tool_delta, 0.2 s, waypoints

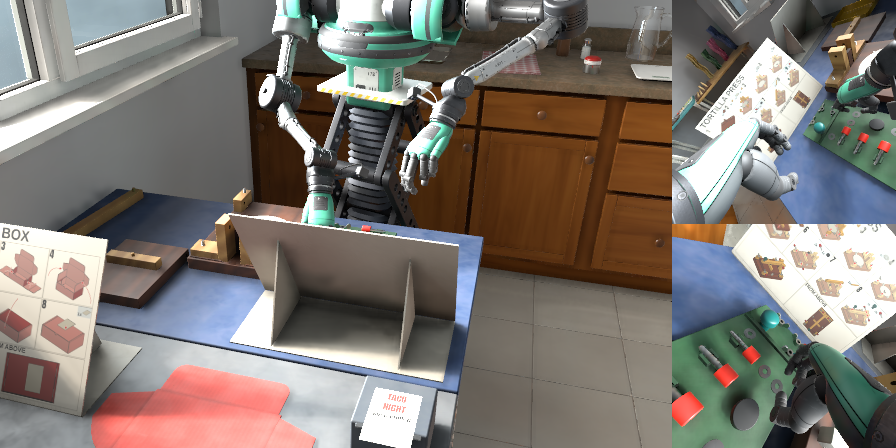R -22 771 1338, 0 100 0, -1 0 -100, 15, tips 17 26 106, 17 68 108, 6 44 75, -10 40 66, -21 39 60. L 183 574 1293, 1 100 0, 68 0 74, 35, tips 15 -22 124, 24 -71 125, 6 -72 126, -10 -40 66, -21 -39 60. Base. Camera 1542, 0 46 89, 100 0 0

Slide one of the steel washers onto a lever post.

R500500506500500501501t500500501i500500500m500500500r500500500l500500500 L500499499500500501500t500500500r500500500l500500500 B500500500
